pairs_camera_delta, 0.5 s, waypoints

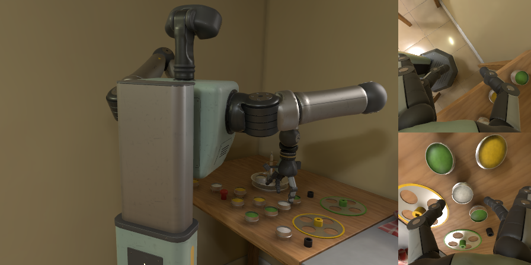R 334 242 1285, -2 97 23, -27 -22 94, 76, tips 0 -48 145, 23 100 131, 0 46 147, -23 103 129. L -123 156 1377, -51 83 22, 7 -21 98, 59, tips 0 40 145, 23 -101 131, 0 -38 147, -23 -102 129. Base. Camera 582, 1 -98 -22

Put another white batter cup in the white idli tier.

R: position x=+0 y=+6 z=-1 rotation rx=-0.2 ry=+0.0 rz=-0.1 grip=-1 thumb thumb_x=+0 thumb_y=+1 thumb_z=+0 index index_x=+0 index_y=+2 index_z=-2 middle middle_x=+0 middle_y=-1 middle_z=+0 ring ring_x=+0 ring_y=+0 ring_z=+0 | L: position x=+0 y=+0 z=+1 rotation rx=+0.0 ry=+0.0 rz=-0.1 grip=+1 thumb thumb_x=+0 thumb_y=+0 thumb_z=+1 index index_x=+0 index_y=-3 index_z=-3 middle middle_x=+0 middle_y=+0 middle_z=+0 ring ring_x=+0 ring_y=+0 ring_z=+0 | base forward=+0 left=+0 turn_left=+0.0
